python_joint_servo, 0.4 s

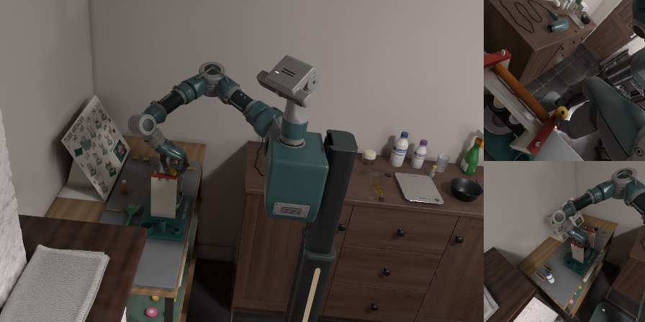R joints 109 40 -116 100 125 -104 -142, 422 -175 259, 0 -1 -100, -96 -28 1, 19, tips 14 31 124, 24 64 125, 6 65 125, -10 40 62, -21 40 56. Torso joints 714. Base. Camera 210 1233 1194, -1 -85 -52, -99 -5 10
arm.servo_j([1.909, 0.690, -2.031, 1.737, 2.184, -1.823, -2.473])
arm.gripper.move(0.019)
arm.move_thumb(0.014, 0.031, 0.124)
arm.move_index(0.024, 0.064, 0.125)
arm.move_middle(0.006, 0.065, 0.125)
arm.move_ring(-0.010, 0.040, 0.062)
arm.move_little(-0.021, 0.040, 0.056)
torso.move(0.714)
base.move(0.000, 0.000, 0.000)

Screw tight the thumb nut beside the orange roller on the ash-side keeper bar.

arm.servo_j([1.942, 0.889, -2.077, 1.732, 2.395, -1.519, -1.893])
arm.gripper.move(0.004)
arm.move_thumb(0.017, 0.043, 0.121)
arm.move_index(0.023, 0.059, 0.123)
arm.move_middle(0.006, 0.059, 0.123)
arm.move_ring(-0.010, 0.041, 0.057)
arm.move_little(-0.021, 0.040, 0.053)
